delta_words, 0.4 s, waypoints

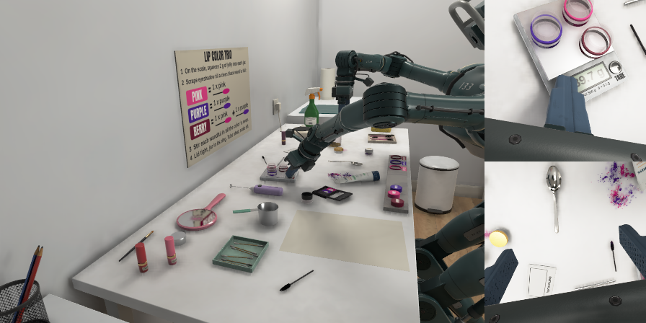R 367 268 1236, 0 100 0, -41 0 -91, 110. L 145 426 1096, -37 77 52, 81 0 59, 0. Base. Camera 458, -2 32 95, 100 5 0

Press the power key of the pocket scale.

R right 11 down 17 near 28 L right 15 up 32 near 2 tipnear 2 ccw 3 tipright 3 open 40 B500500500
